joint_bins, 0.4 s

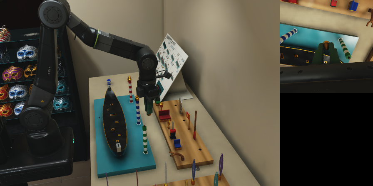R joints 3 28 86 0 66 -18, 524 -84 187, 0 1 -100, 26 -97 -1, 12. Torso joints 477. Base. Camera 353 -1007 805, 13 86 -50, 98 -18 -5

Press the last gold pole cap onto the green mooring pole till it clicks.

157 119 129 128 136 99 0 128 128 128 128
